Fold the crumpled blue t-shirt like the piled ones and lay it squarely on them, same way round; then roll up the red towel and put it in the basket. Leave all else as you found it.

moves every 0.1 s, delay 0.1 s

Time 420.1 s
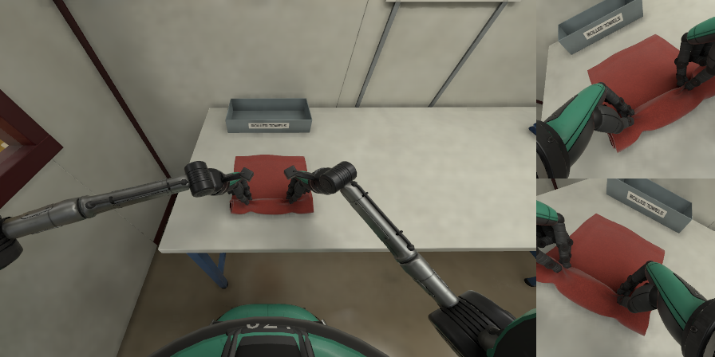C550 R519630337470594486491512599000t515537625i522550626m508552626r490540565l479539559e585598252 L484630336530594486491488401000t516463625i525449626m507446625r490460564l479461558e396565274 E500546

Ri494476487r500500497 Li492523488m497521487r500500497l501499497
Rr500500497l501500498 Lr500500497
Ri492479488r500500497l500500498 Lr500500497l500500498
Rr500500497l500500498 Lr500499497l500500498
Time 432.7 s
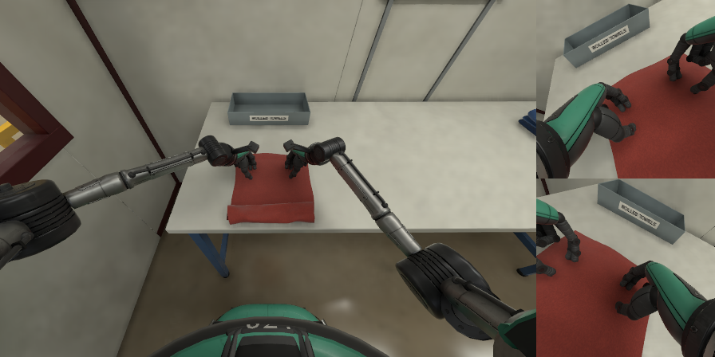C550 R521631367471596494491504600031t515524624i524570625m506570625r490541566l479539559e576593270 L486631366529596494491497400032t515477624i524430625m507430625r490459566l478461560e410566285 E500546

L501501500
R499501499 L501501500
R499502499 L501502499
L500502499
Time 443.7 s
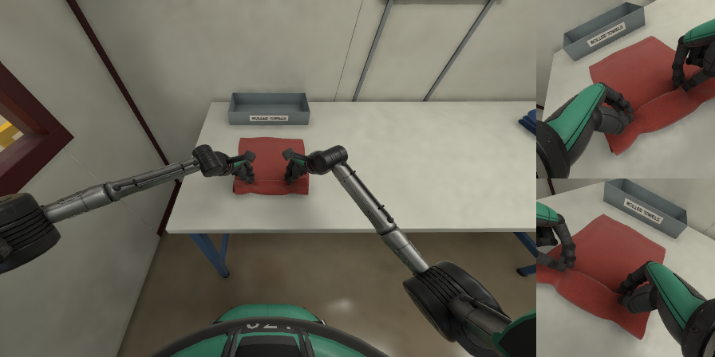C550 R519631357470595492491506599000t515536625i524552626m506551626r490540561l479540554e578596264 L485631355531595492491495401000t519457623i524444626m505448624r490457556l478458551e404567280 E500546

R500500501r500501497l500500498 Lt503463477i495524488m500518489
Rl500501498
L499501501
Rr500501499l500501499
Rl500501499 L500501501
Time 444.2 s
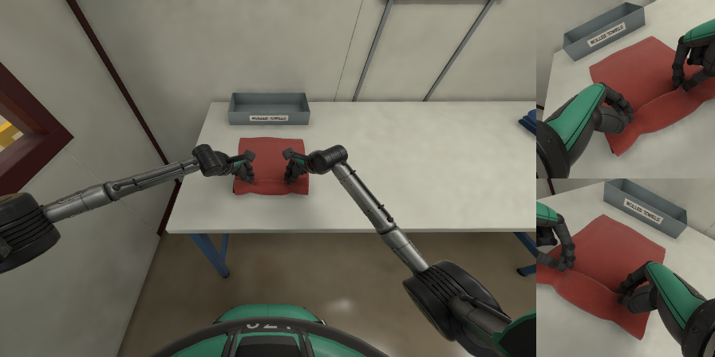C550 R519631358470595492491506599000t515536625i524552626m506551626r490541557l479541552e578596264 L485630356531595492491495401000t519457623i523443626m505449624r490457556l478458551e404567280 E500546

R500501501r499501499 L500500501
Rr499501499
L499501501
R500501500r500502499
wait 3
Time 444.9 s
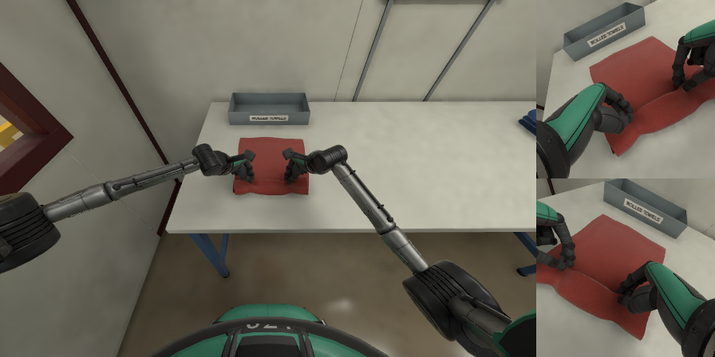C550 R519631358470595492491506599000t515536625i524552626m506551626r490543556l478542551e578596264 L485630356531595492491495401000t519457623i523443626m505449624r490457556l478458551e404567280 E500546

R500498500 L500498500
R500495499 L500495500500500501500
R500491499 L500492499
R500488498501499500500 L500488499
R500485497502499501500 L500486497
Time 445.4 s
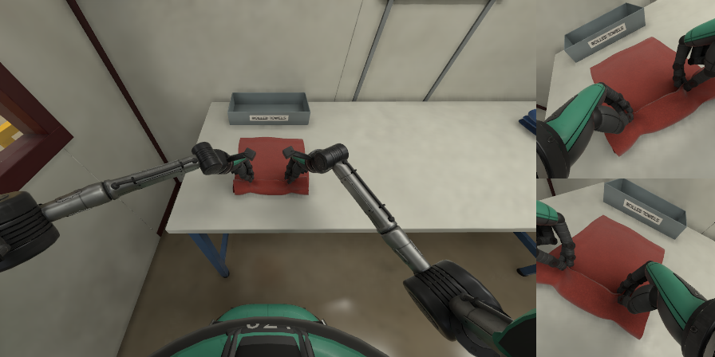C550 R519629357470595492492506599000t515536625i524552626m506551626r490543556l478542551e578596264 L485629355530595492491495401000t519456622i523443626m505449624r490457556l478458551e404567280 E500546

R500484496 L501484496501500500500t502465478i496525488
R500484495502500500500 L500484495502500500500
R500484494504500500500 L500485494503500500500
R500486492504500500500 L500486492504500500500t503474482m500507496
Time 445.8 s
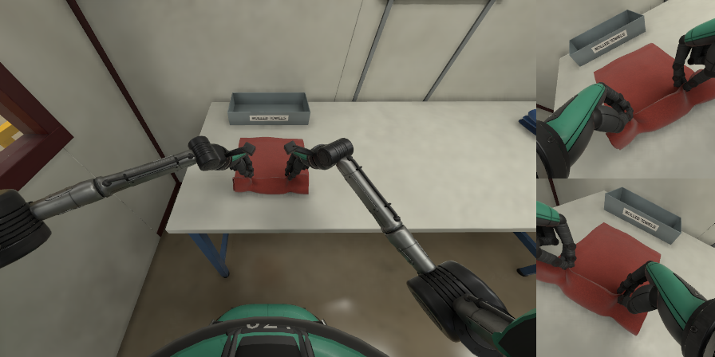C550 R519622356469595494491503600000t515536625i524552626m506551626r490543556l478542551e580596263 L485622354530595494491496400000t517448619i523445625m505458619r490457556l478458551e401565279 E500546

R500487491504500500500 L500488491505500500500t506478485i495519490l500500499
R500490491504500501500 L500491491504500499500
R500495494503500501500 L501495494502500499500
R500499498 L500498498501500500500t505480486i495516492
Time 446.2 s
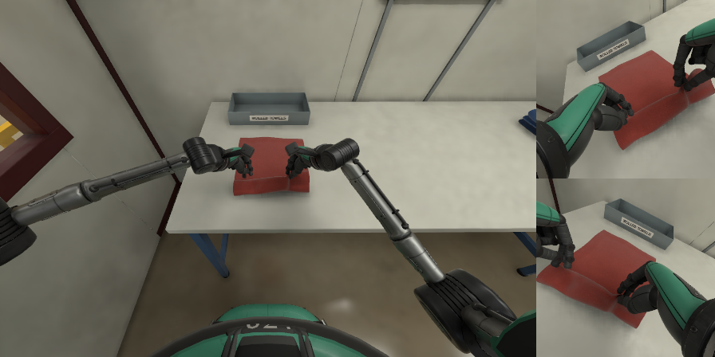C550 R519617352469595500491497600000t515536625i524552626m506551626r490543556l478542551e582596260 L485617351531595500491503400000t515442617i524451623m505461617r490457556l478458551e398564276 E500546

hold
Lr500499499
Lt504487492i497512495m500500499r500499498l500499499
Lt504494497i498508497m499497501r500499498l500499498
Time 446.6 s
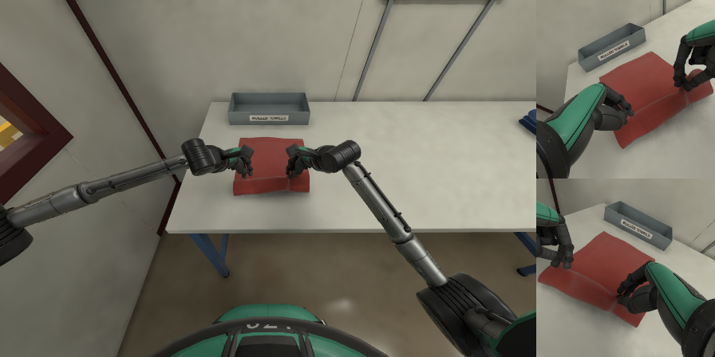C550 R519617352468595501491496600000t515536625i524552626m506551626r490543556l478542551e582597259 L485617350531595501491504400000t515442617i523451624m505461617r490457556l478458550e398564276 E500546

Lt503498499i498505498m499495502l500500499
L500501501t501510504i499497501m500489504r500501502l501502502
L500503502499500501500t500526508i501485503m500480506r500502507l501503508
L500505502499501502500t500535508i502479503m500476505r500503510l501502507
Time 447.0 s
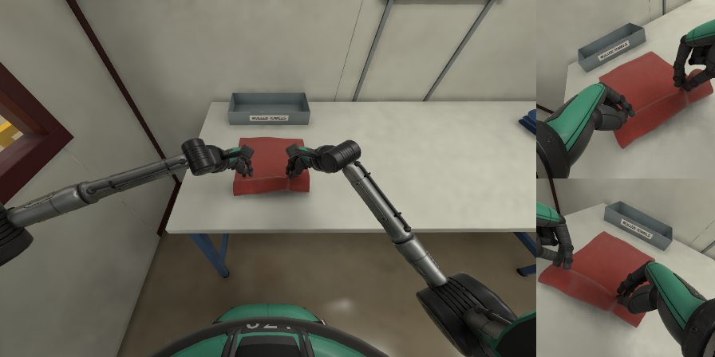C550 R519617352468595501491496600000t515536625i524552626m506551626r490543556l478542551e582597259 L485617350531595501491504400000t516443617i525452624m504456619r490457555l478458550e398564276 E500546

L500505503499501502500t499535508i502481503m499477505
L500506504499501502500t499525504i500487501m501485503r500501505l500500502
L500507504499500502500l500500502
L501507503499500502500t500501500m502499501
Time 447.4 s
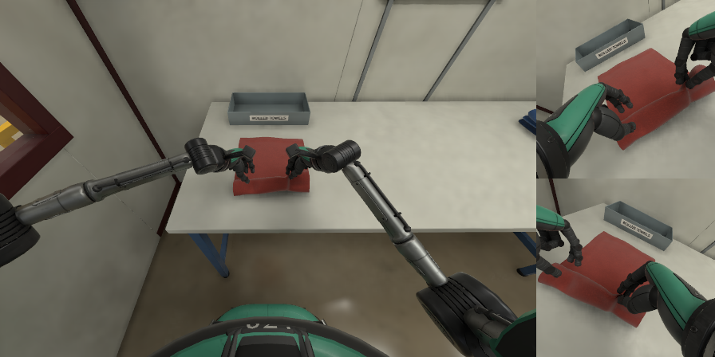C550 R519617352468595501491496600000t515536625i524552626m506551626r490543556l478542551e582597259 L485619352528596499490502401030t515476625i526431627m504431624r490460565l479460557e400565277 E500546

L501508503i499500499l500500502
L500508503
L500509501500500501500i499500500
L500508501t500499500i499500500
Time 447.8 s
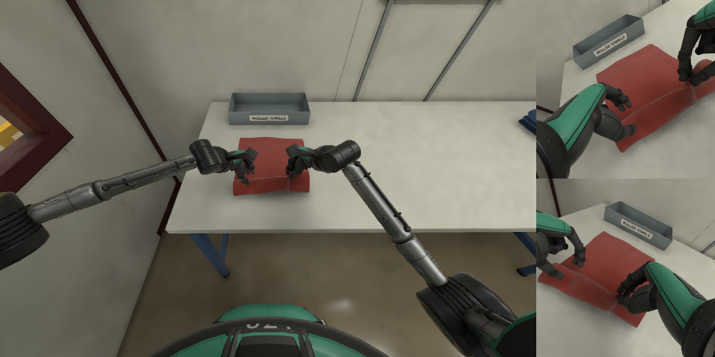C550 R519617352468595501491496600000t515536625i524552626m506551626r490543556l478542551e582597259 L485623353526596498490500401032t515477625i525430626m506430625r490460566l478461559e401566278 E500546

L500508501
L500508500
L499508500
L499508500
